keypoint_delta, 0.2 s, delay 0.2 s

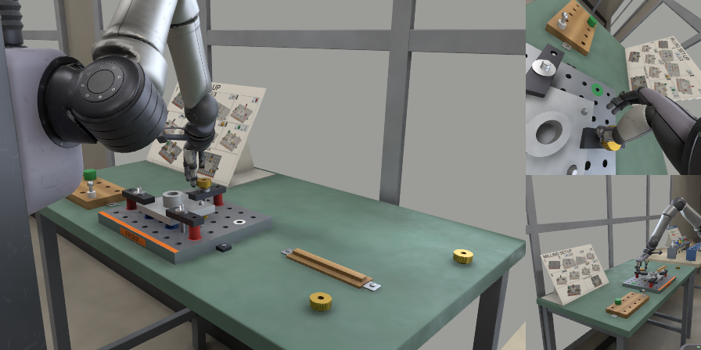R -162 328 1089, 0 100 0, -25 0 97, 33, tips 14 17 104, 20 62 105, 5 63 105, -8 34 55. Base. Camera 421, 0 28 96, 100 0 0

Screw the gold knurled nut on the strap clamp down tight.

R511500471501499496499499505t499499500i500499500m501499500r500500499 B500500500
